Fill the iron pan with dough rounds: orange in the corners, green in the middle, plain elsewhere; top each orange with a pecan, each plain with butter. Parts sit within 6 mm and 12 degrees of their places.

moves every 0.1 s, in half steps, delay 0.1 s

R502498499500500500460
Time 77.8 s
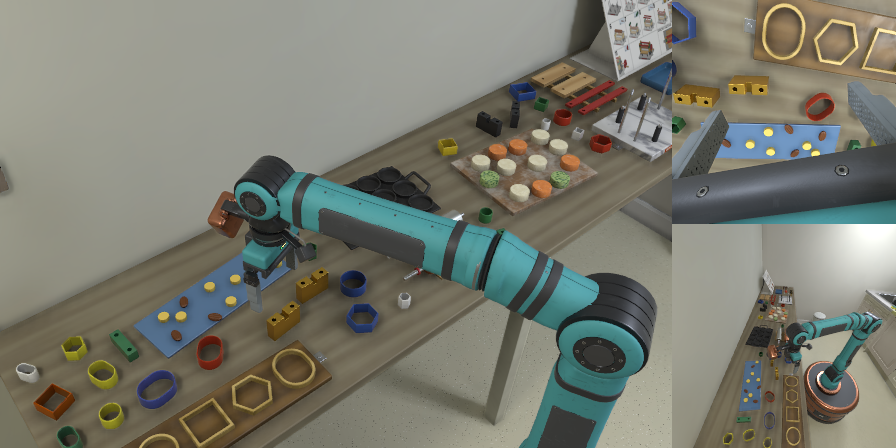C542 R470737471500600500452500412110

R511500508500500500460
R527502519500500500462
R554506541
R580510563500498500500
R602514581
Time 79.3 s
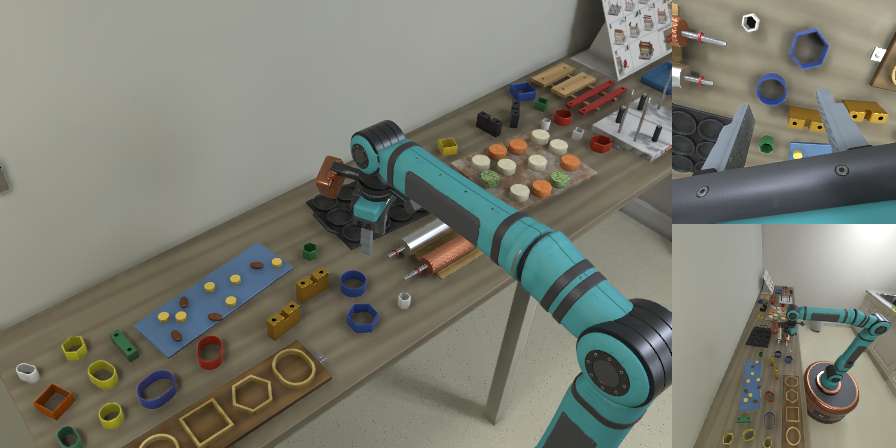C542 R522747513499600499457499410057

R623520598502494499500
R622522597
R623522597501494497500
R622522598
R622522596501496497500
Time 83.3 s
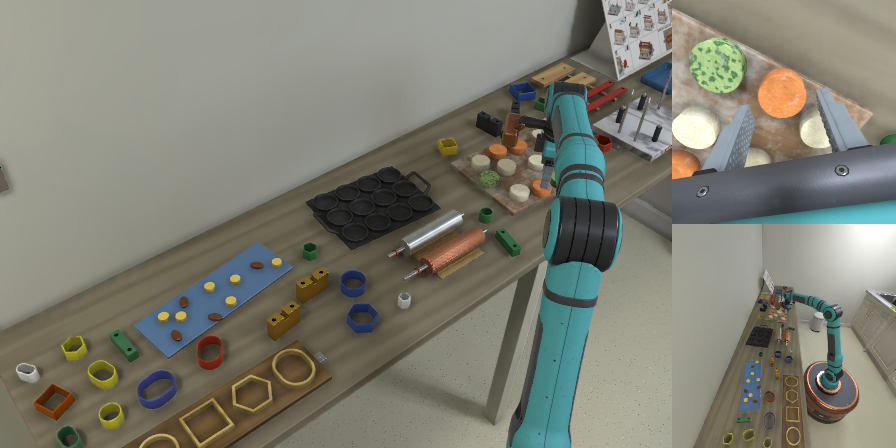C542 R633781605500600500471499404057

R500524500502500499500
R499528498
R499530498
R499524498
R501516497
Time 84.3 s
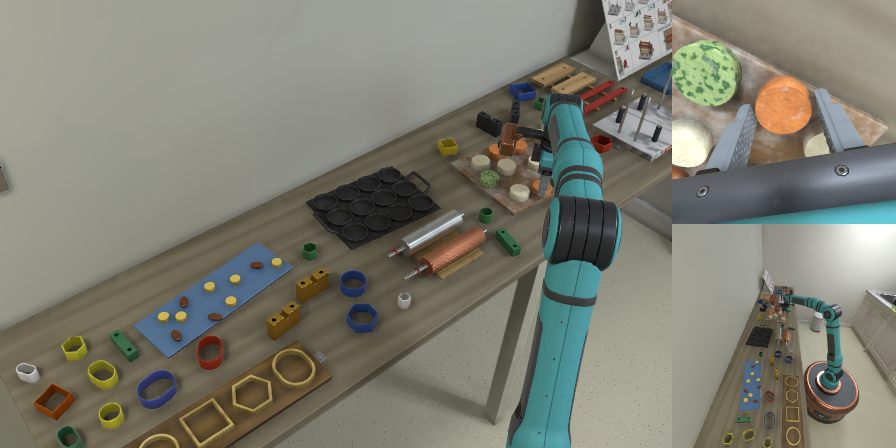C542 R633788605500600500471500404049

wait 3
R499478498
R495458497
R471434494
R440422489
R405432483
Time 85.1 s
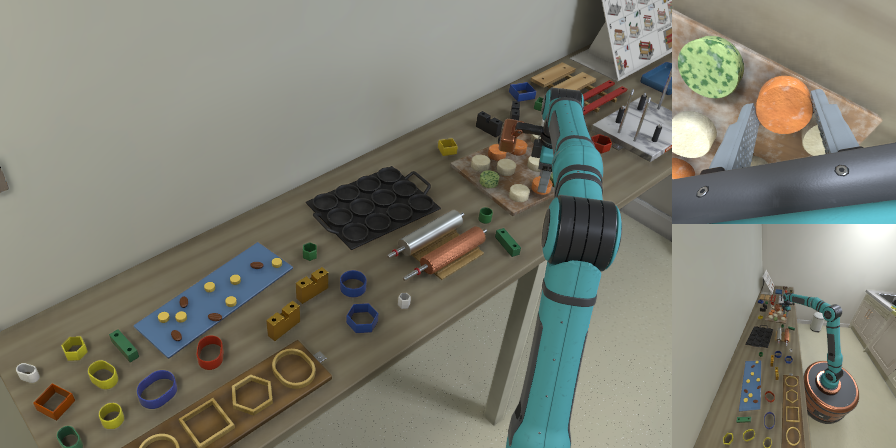C542 R632784605500600500471500404049

R379450481
R364472479
R357484477
R354492476
R353494476
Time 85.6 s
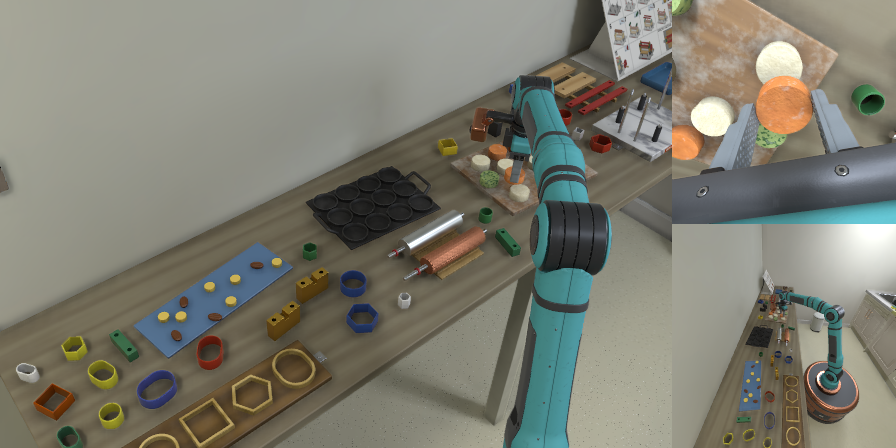C542 R607775602500600500471500404049

R353494476
R353496476
R353498478
R353502478
R355508478
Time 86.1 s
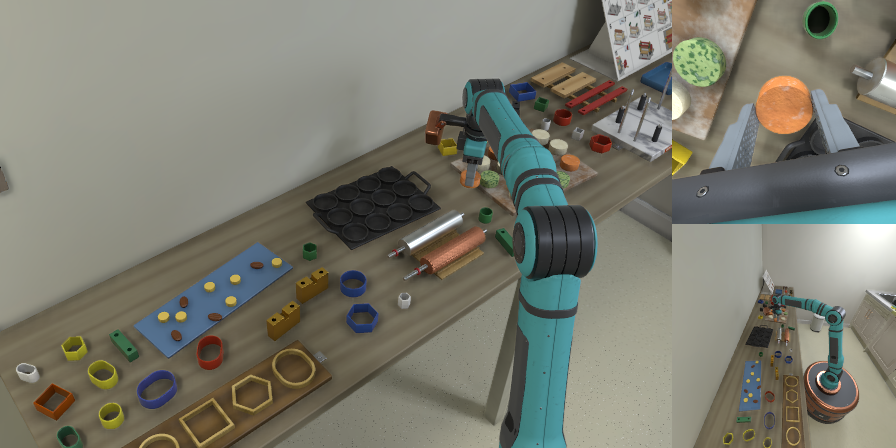C542 R578774598500600500470500404049

R364516479
R392524481
R424528486
R458522492
hold
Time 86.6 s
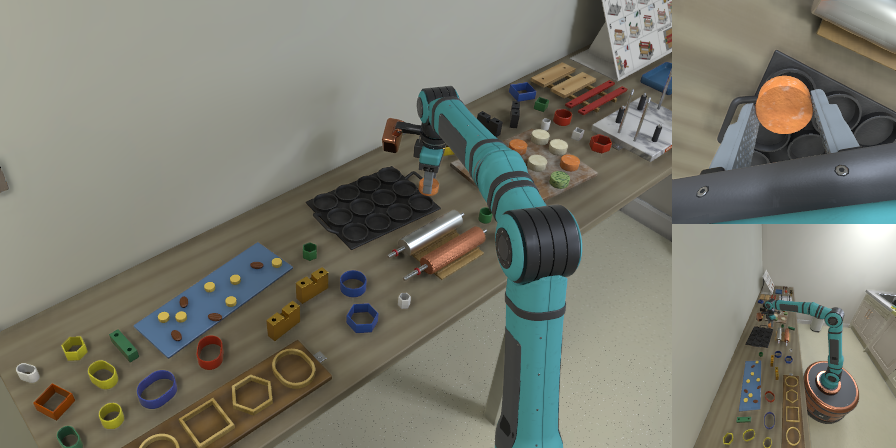C542 R555779594500600500470500404049

R493504496
hold
hold
hold
R501504502
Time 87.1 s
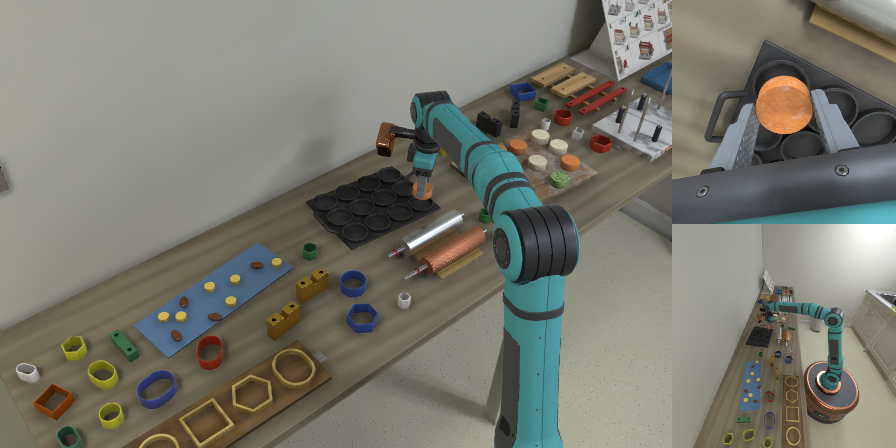C542 R554780594500600500471500404049

R501510504
R501518504
R501522502
R500526500
R499530498
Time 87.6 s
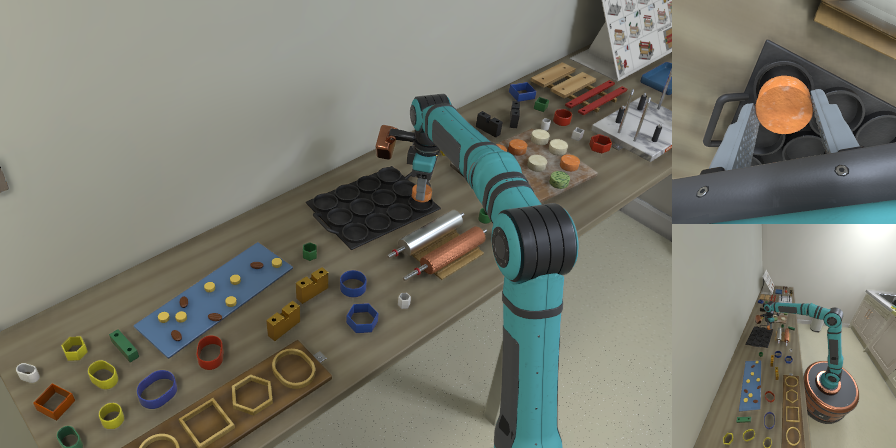C542 R554783595500600500471500404049

R501530497
R501528497
R501520497
R501514497
hold
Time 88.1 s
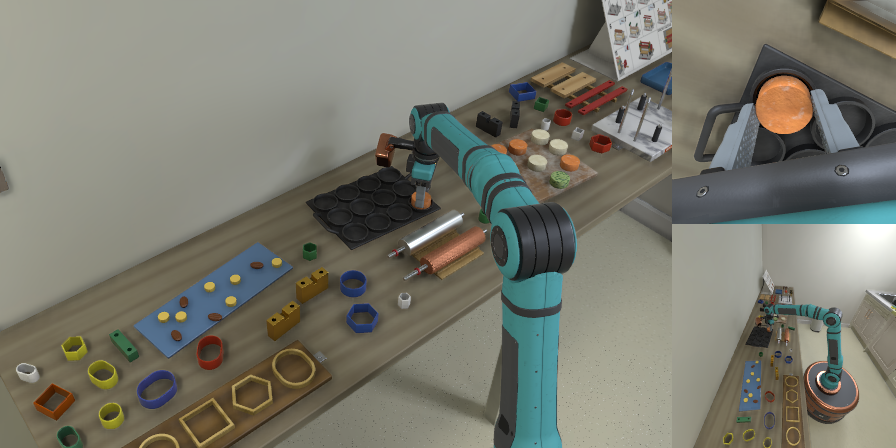C542 R554789595500600500471500404049

R501502497500500500508
hold
R499498498
hold
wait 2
R502476499
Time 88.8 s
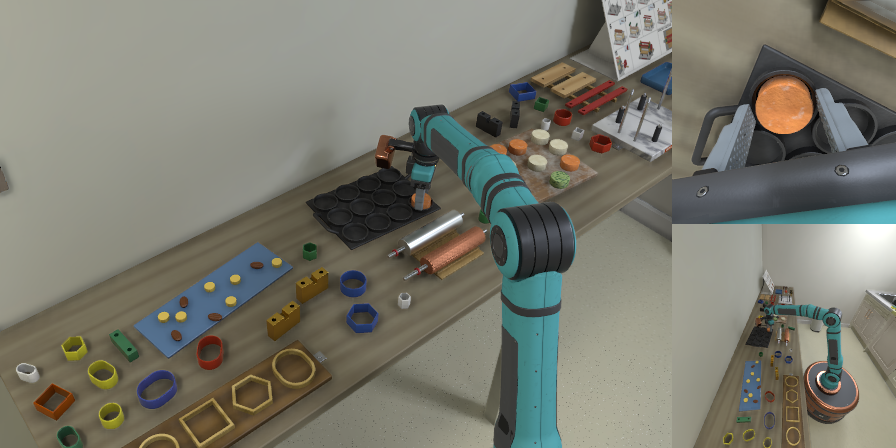C542 R554790595500600500471500404057

R508456504
R532436523
R561432548500502500500
R590444573500504500500
R607460588500506500500
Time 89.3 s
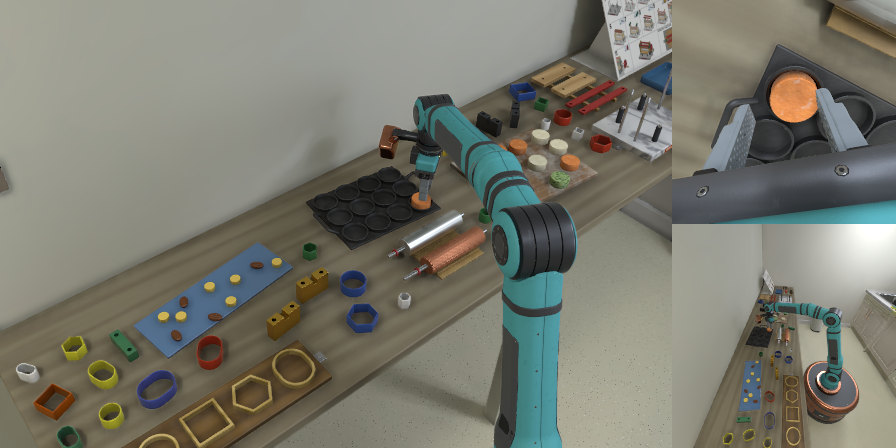C542 R559781600500600500470500405057

R616478595500506500500
R620488597500506500500
R620494599499506498500
R621496598501506497500
R620498599501506497500
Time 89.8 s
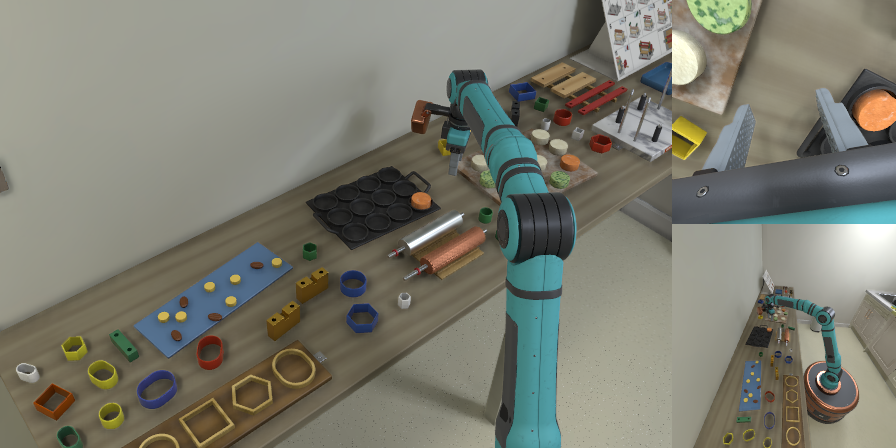C542 R581778619500600499466499406057

R621498599502506499500
R619502597502506499500
R612508592502506499500
R595514577
R573518557500504500500
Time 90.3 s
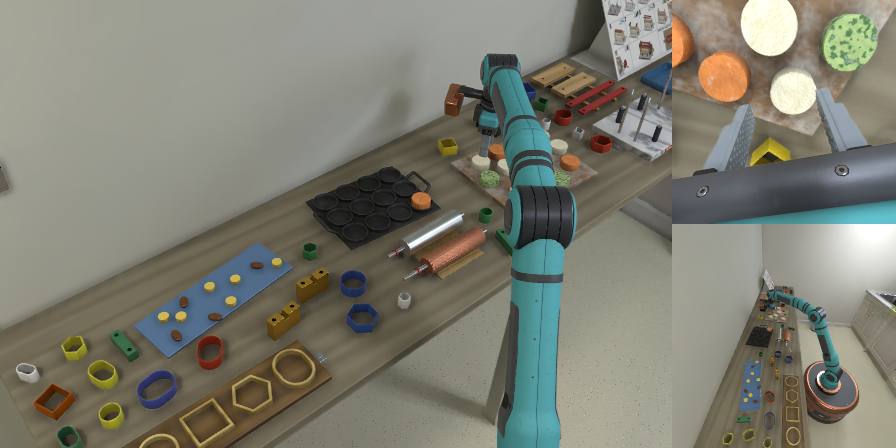C542 R604779638500600500462500407057

R543514532
hold
R508500503
hold
hold
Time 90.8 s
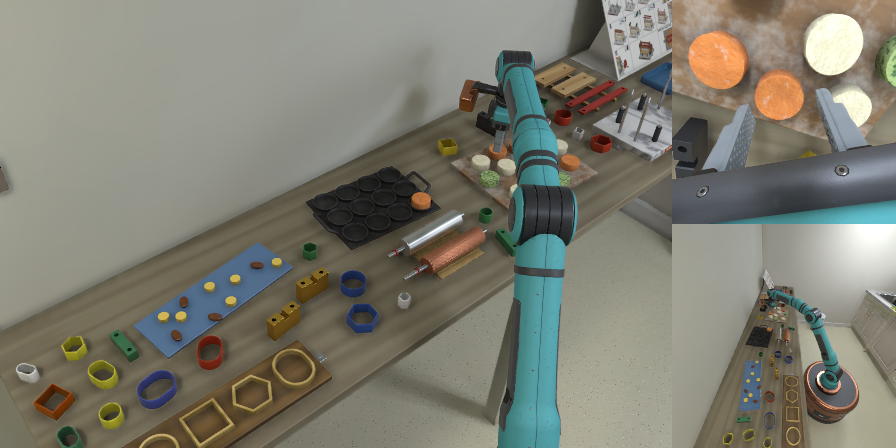C542 R611781644500600500461500408057

hold
R501504502
R500512506
R500524506
R500530504
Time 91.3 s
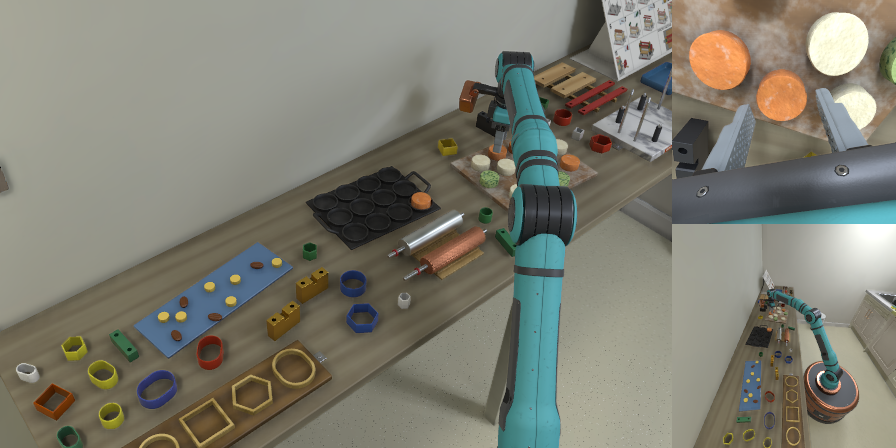C542 R611783645500600500461500408057

R500530500
R501522497502500499500
R501514497
hold
hold
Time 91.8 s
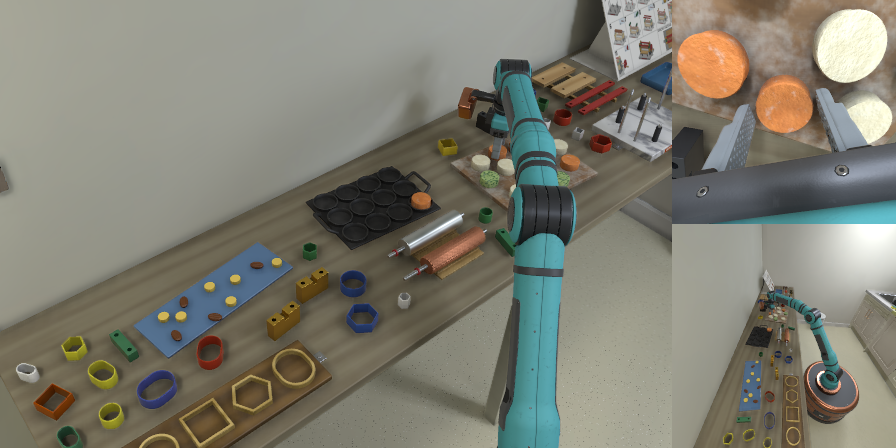C542 R611788645500600500461500408057

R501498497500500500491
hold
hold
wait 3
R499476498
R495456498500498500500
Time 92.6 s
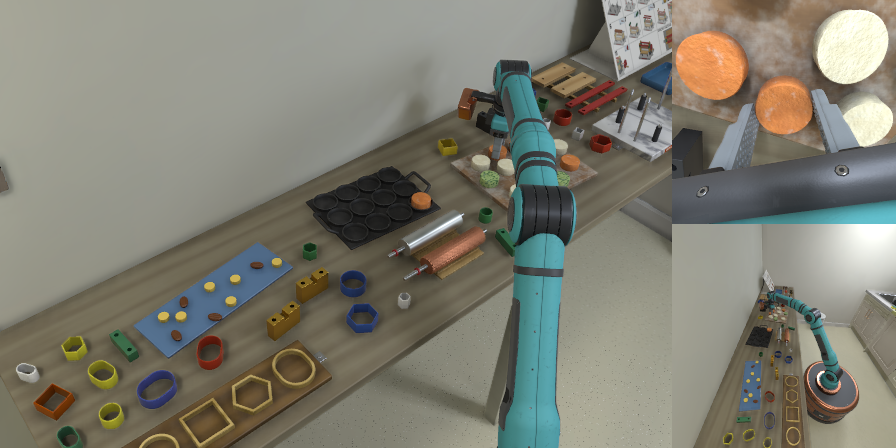C542 R611788645500600500461500408049

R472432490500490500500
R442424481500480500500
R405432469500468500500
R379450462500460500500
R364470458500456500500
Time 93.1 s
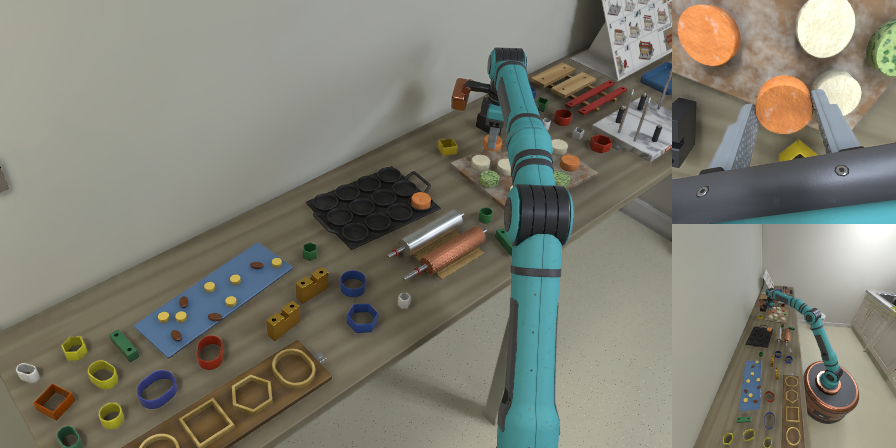C542 R604778643500600500469500405050

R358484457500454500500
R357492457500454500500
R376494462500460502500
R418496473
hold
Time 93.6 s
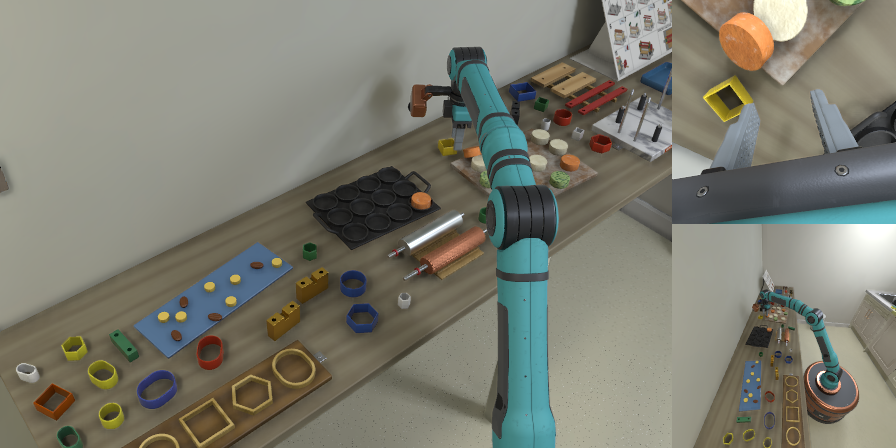C542 R575775635501600500501500400048

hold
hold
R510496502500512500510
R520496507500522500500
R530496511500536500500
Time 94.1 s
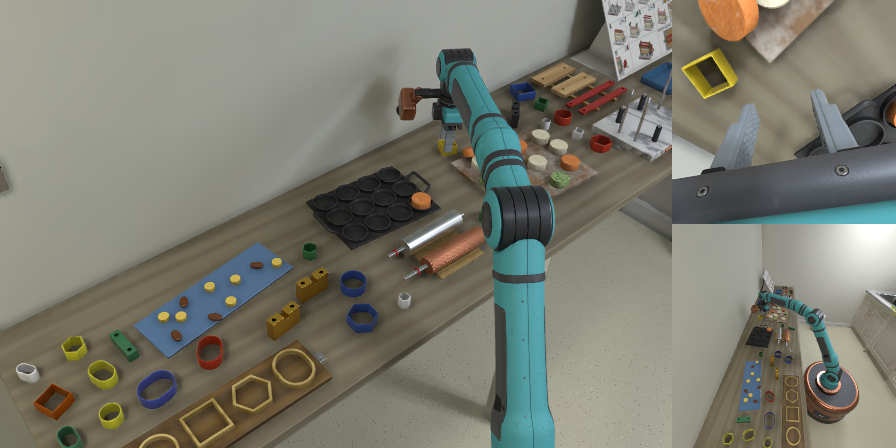C542 R573774634500600500502500400058

R532496514500544500500
R533496512500548500500
R530496513500550500500
R531498513500550500500
R530498513502552500500
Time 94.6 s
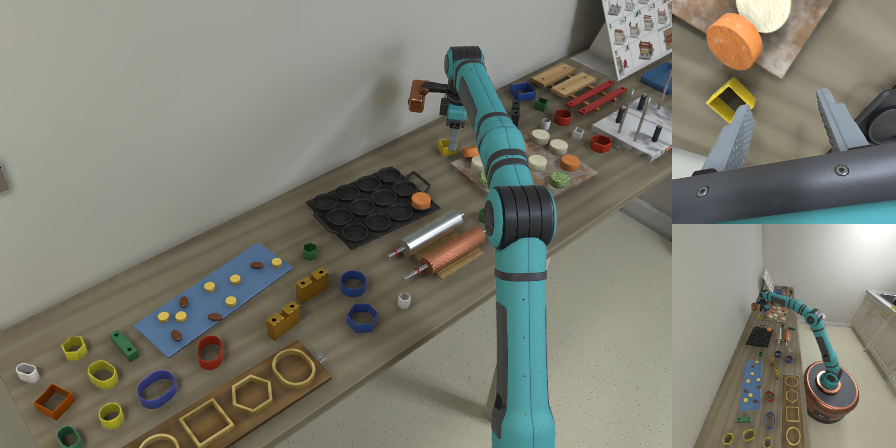C542 R579774637500600500472500404058

R532498513502552499500
R531496513502552499500
R531496514500550500500
R531498514500550500500
R531500513500550500500
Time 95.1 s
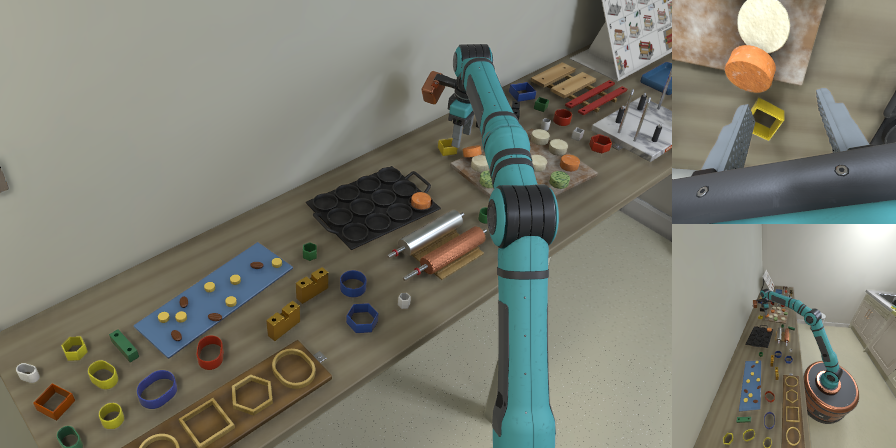C542 R585775641500600500441500420058

R530502512500550500500
R529504511500552500500
R529508511500550500500
R525512511500548500500
R520516507501544498500
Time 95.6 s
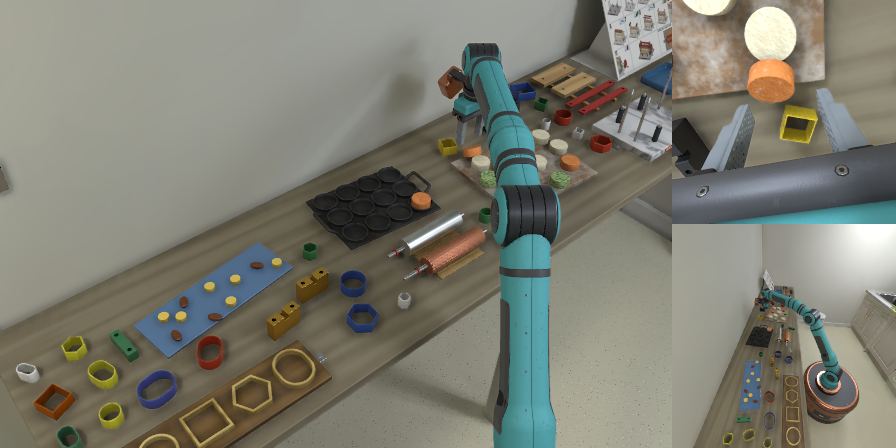C542 R590776643500600500417500444058

R511512505501530498500
hold
R503500499502506501500
hold
hold
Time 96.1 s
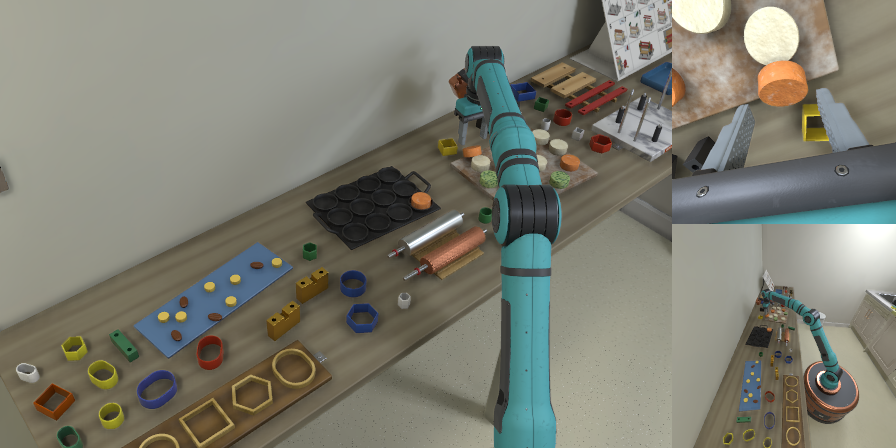C542 R592778644500600500409500459058

R502496496500500500500
R499498497
R499508497500502500500
R499518497500504500500
R501528498500506500500
R501530498
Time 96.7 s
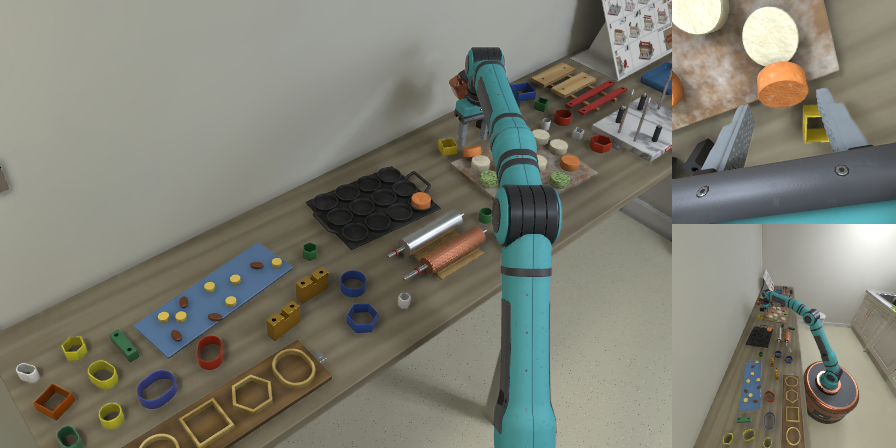C542 R592780644500600500408500460058

R501526498
R501520498
R501512498
hold
hold
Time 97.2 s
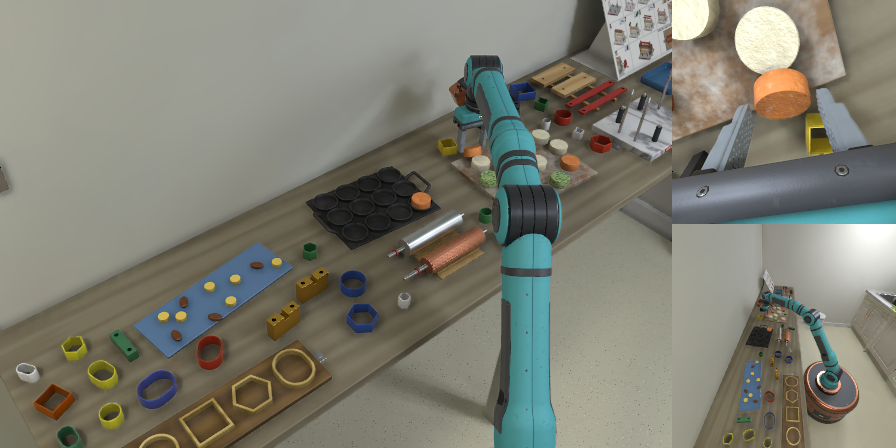C542 R592785645500600500408500462058

R502498496500500500490
hold
hold
R499496497
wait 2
R501476498
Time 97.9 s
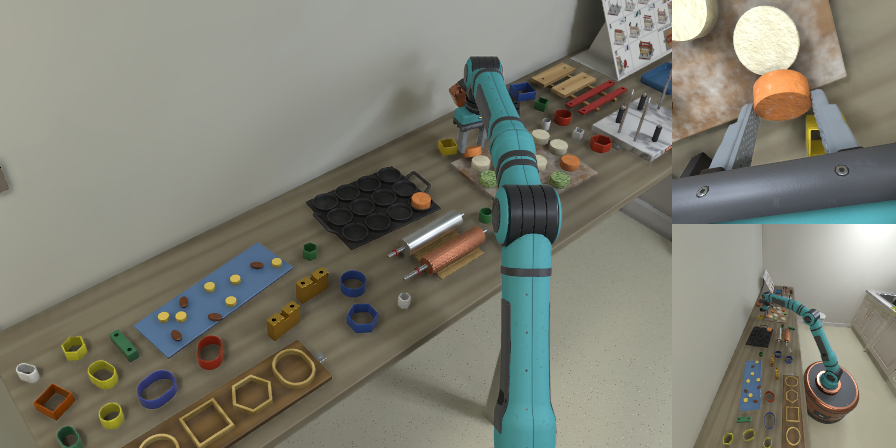C542 R592785645500600500408500462049

R498454495502498501500
R478432476507496503500
R453422452513494505500
R425430425517490507500
R408448410518488508500
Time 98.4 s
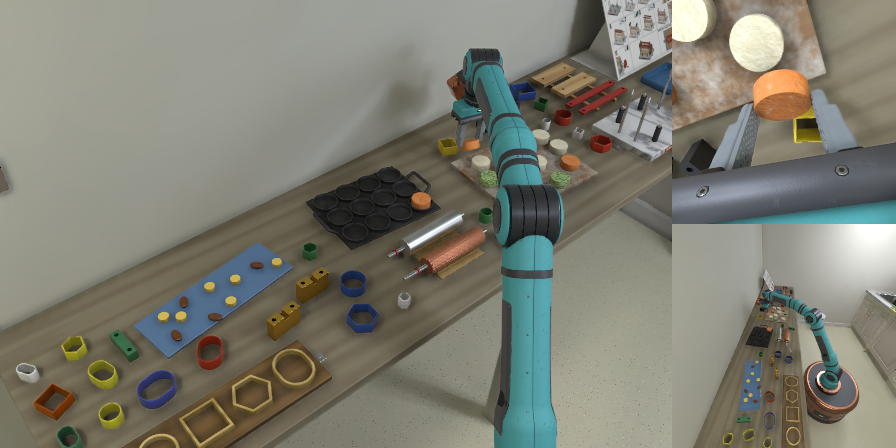C542 R586775639498600505409500459049

R399470400518486510500
R394484397518484510500
R392490396519484510500
R393492395519484511500
R393492396518486513500
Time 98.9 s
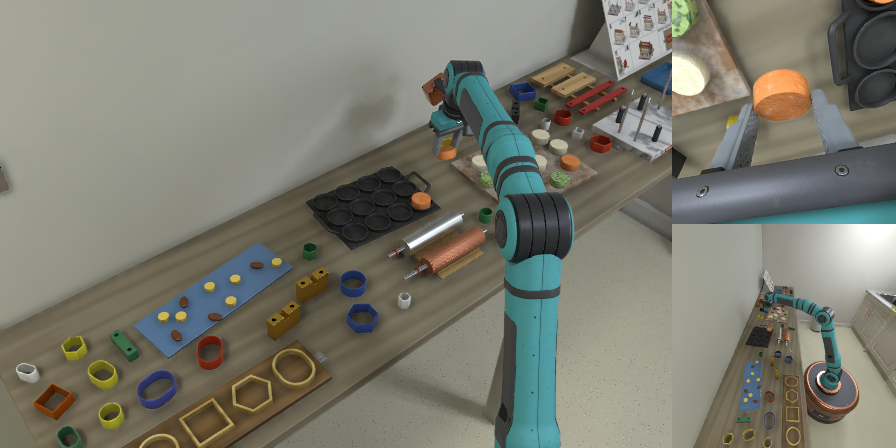C542 R566771620491598517413501450049

R392492394517486512500
R391494396517486512500
R392494395517484512500
R392494395516484512500
R393494394515484514500
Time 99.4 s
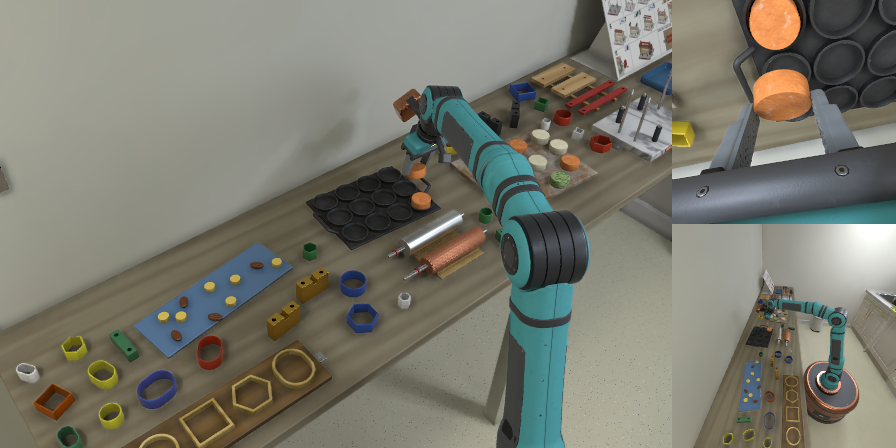C542 R546771602483595526418501442049

R391494394515484514500
R391496395517484515500
R393500397517484515500
R395508399515486514500
R400526402515486515500
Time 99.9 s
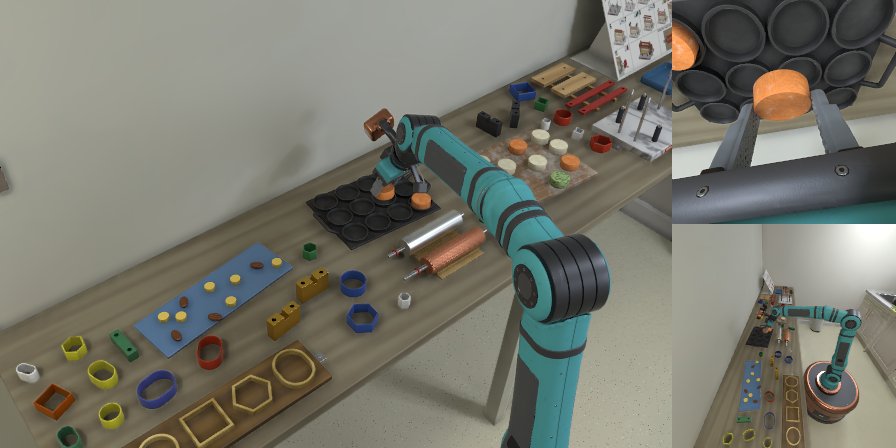C542 R525771582471590534425501434049

R409546411513486514500
R432558432509488512500
R458558456505492507500
R480542478
hold
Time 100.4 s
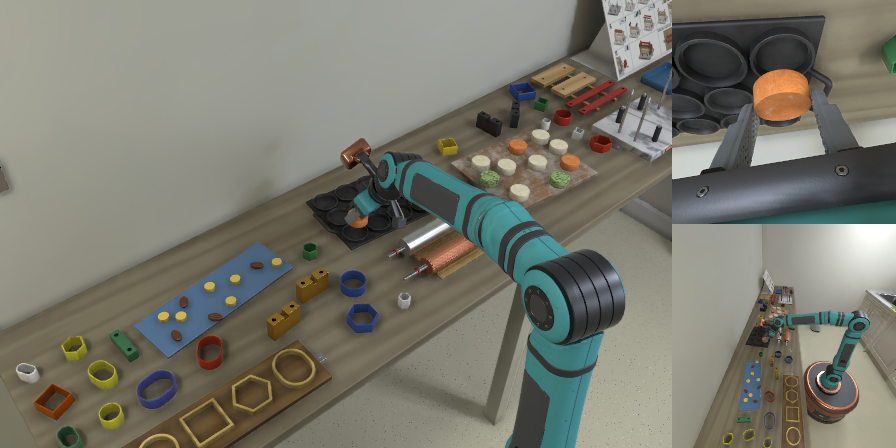C542 R510781568462584538430500428049

R499508495
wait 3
R501496498
hold
hold
R503496499
hold
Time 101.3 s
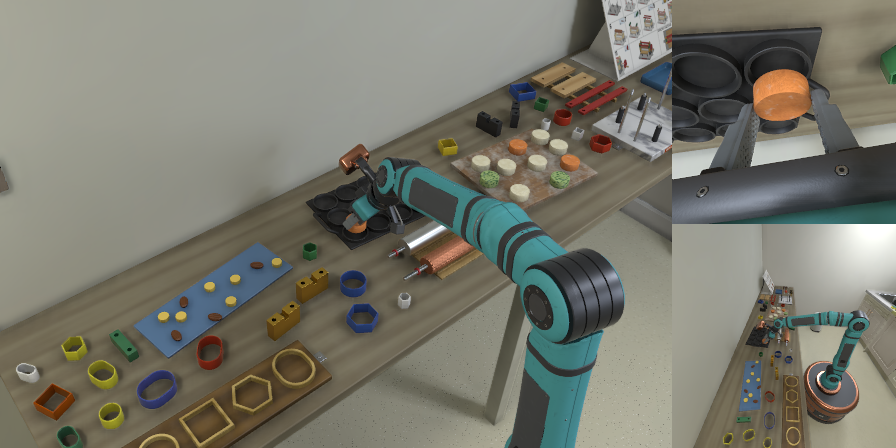C542 R510782568462584537430500428049

hold
hold
hold
R499512497
R498526499
R498534499
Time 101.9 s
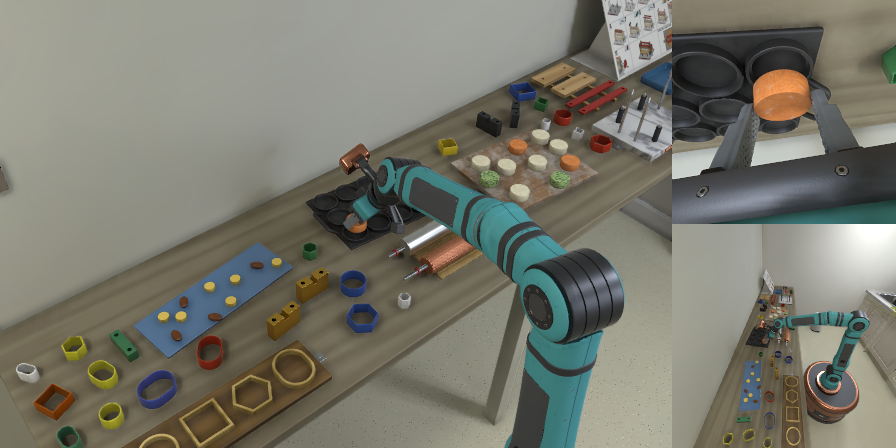C542 R510783568462584537430500428049

R498532499
R499522497
R500514496
R502506497
R501504498500498500508
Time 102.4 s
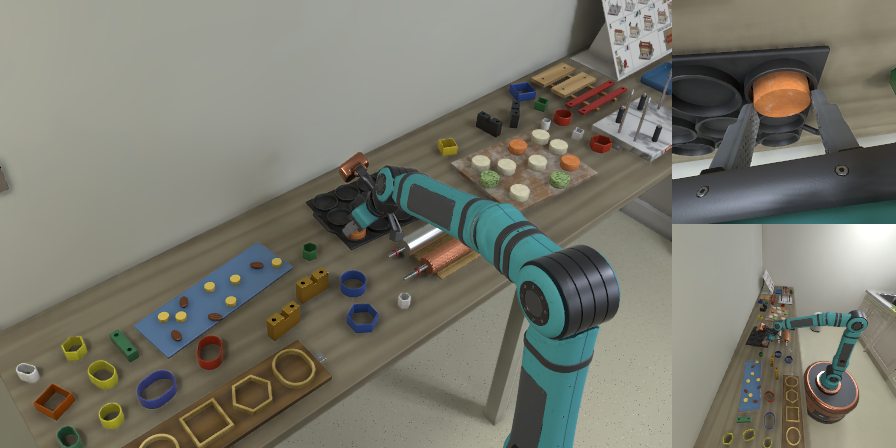C542 R510789568462584537430500428049

hold
hold
hold
hold
hold
R501476498
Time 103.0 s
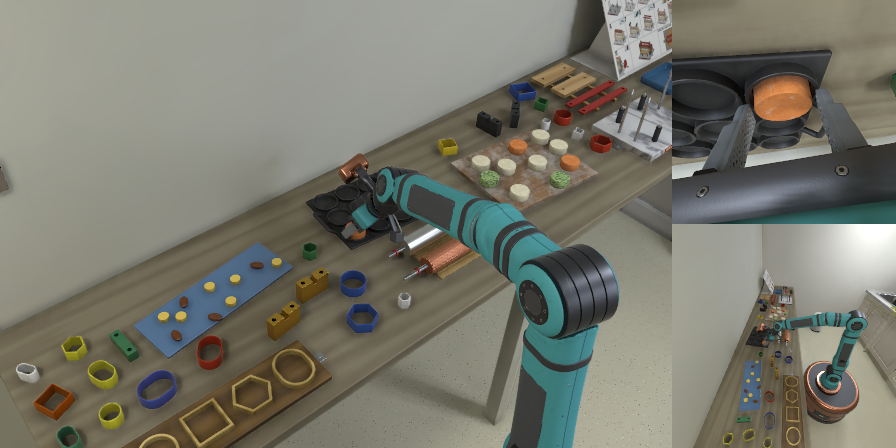C542 R510789568461584537431500428057

R506454501
R529428517498500496500
R556420535494500494500
R587430558490500489500
R606450572488500488500
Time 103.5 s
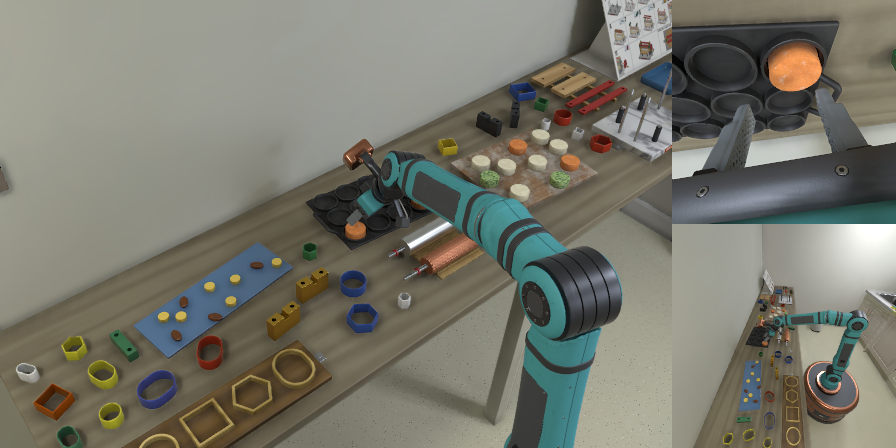C542 R516778573463586535431500428057

R617470581489502487500
R623484583490502486500
R626494585489502488500
R626498586487500487500
R627500588487500487500
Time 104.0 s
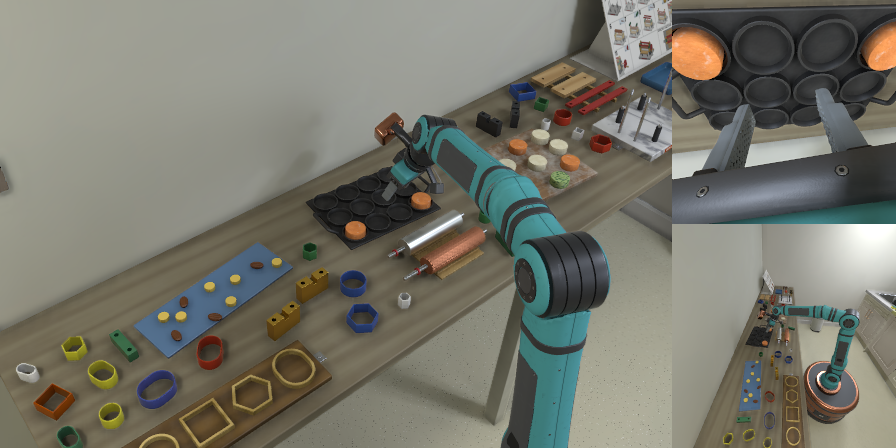C542 R540775589471592528431500428057

R625500586488500485500
R626500585490500486500
R626500585489500487500
R626500585489500487500
R625500586488500486500
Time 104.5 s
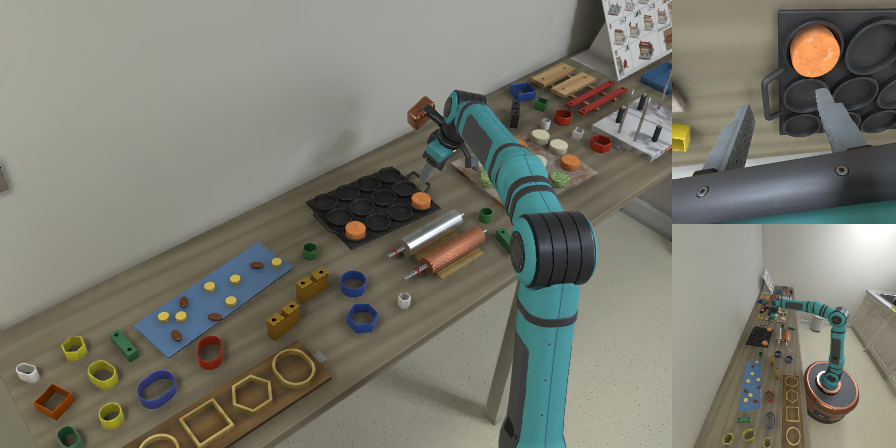C542 R564775607479596520431500428057

R626500586488500486500
R626498586488500486500
R626500586487500487500
R626500586487500487500
R625500585489500488500
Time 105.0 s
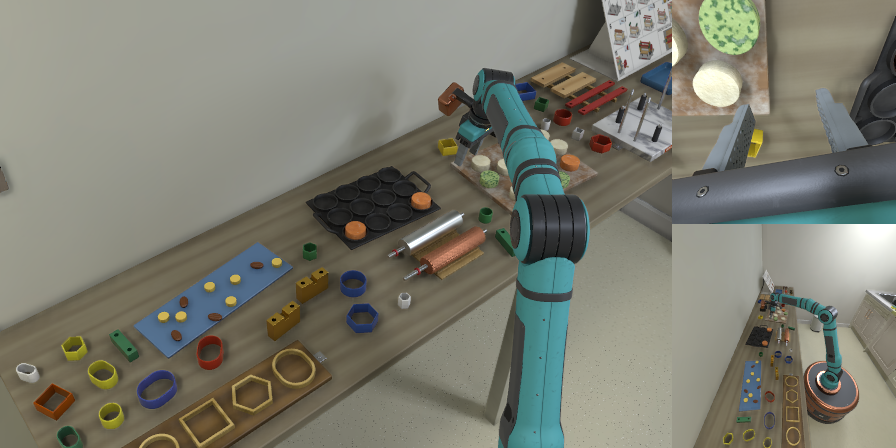C542 R586776622486598512431500428057

R625500585491500486500
R625500585491500486500
R626504585488500486500
R623510585488500486500
R618518580488500486500
